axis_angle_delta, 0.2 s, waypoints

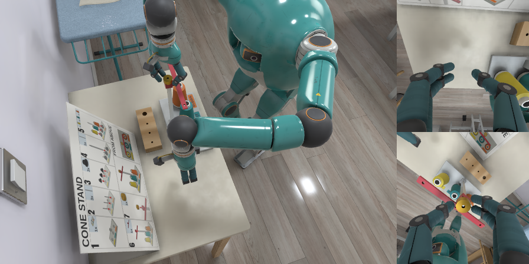R 501 28 287, -1 -1 -100, 41 -91 0, 30, tips 0 -24 145, 12 23 146, -12 23 147. L 594 237 132, -1 1 -100, -36 -93 0, 32, tips 0 25 145, 12 -24 147, -12 -24 147. Base. Camera 784 523 964, -31 -38 -87, -79 61 2

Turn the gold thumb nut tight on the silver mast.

right position: -0.1 0.0 -0.1; rotation: 0.00 0.00 1.00 26.7; gripper: 3.3; thumb: 0.0 -0.1 0.0; index: 0.0 0.1 0.0; middle: 0.0 0.1 0.0
left position: 0.0 0.0 0.0; gripper: 3.2; thumb: 0.0 0.1 0.0; index: 0.0 0.1 0.0; middle: 0.0 0.1 0.0
base: 0.0 0.0 0.0
